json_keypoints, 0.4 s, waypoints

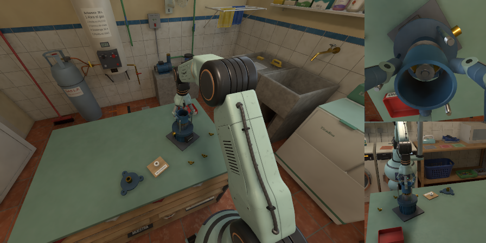R 596 -26 1036, -1 -1 -100, 66 75 -1, 65, tips 0 -40 146, 35 21 146, -35 20 146. Base. Camera 45 182 1573, 66 -25 -71, -35 -94 0
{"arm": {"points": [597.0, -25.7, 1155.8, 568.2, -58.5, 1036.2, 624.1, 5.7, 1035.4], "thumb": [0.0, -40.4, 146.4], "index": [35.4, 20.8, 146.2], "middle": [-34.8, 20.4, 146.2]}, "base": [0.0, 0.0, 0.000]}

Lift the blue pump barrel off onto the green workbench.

{"arm": {"points": [597.0, -25.7, 1217.7, 573.2, -52.9, 1098.0, 619.3, 0.1, 1097.4], "thumb": [0.0, -23.2, 141.8], "index": [14.3, 8.0, 139.4], "middle": [-14.8, 7.6, 139.2]}}
